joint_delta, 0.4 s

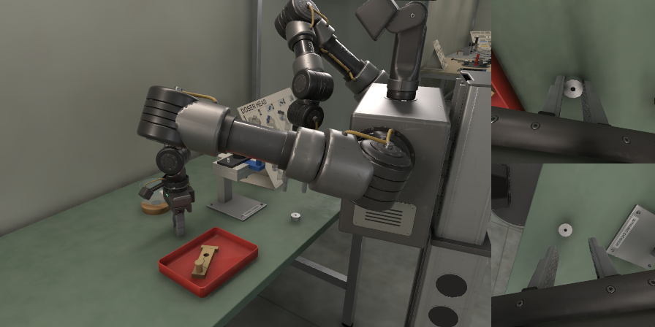R joints 132 -5 -108 140 -47 7 -61, 289 -28 104, 7 5 -100, 91 40 9, 44. L joints 106 18 -119 93 -66 14 33, 553 167 16, 0 1 -100, 75 -66 0, 25. Torso joints 614. Camera 40 915 570, 36 -85 -38, -92 -39 0

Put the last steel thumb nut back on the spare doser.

R399456447470483455254500 L500500500500500500500491
